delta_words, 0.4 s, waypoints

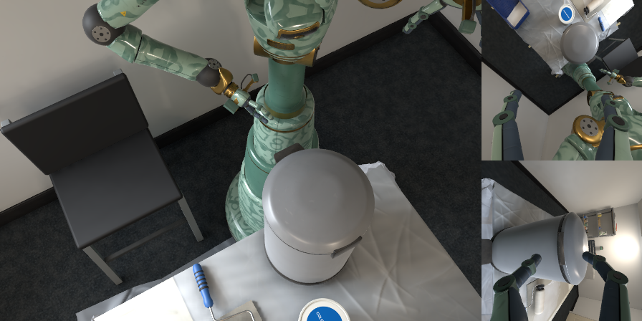R 9 973 573, 77 37 -52, 20 -91 -36, 45, tips 0 -28 97, 0 28 97. L 246 517 426, 0 100 0, -96 0 29, 83, tips 0 50 96, 0 -49 97. Camera 1368, -5 90 43, 100 5 0

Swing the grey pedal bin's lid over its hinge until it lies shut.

done
